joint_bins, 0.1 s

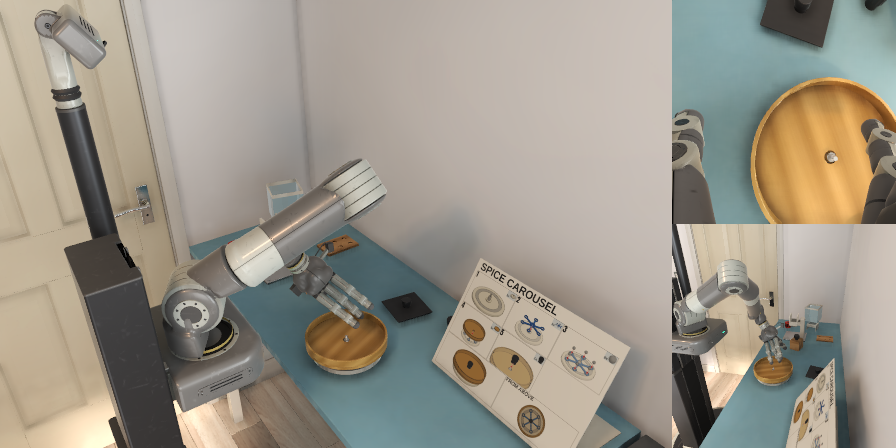R joints 28 58 67 142 87 -84 51, 480 154 102, 55 -10 -83, 4 -99 15, 152, tips 0 -93 176, 30 124 157, 0 90 178, -30 125 157. Torso joints 846. Camera -187 -1024 1073, 44 76 -47, 85 -52 -5

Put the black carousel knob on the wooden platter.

128 127 129 127 130 128 128 231 128 131 128 128 128 128 128 126 128 128 128 128 128
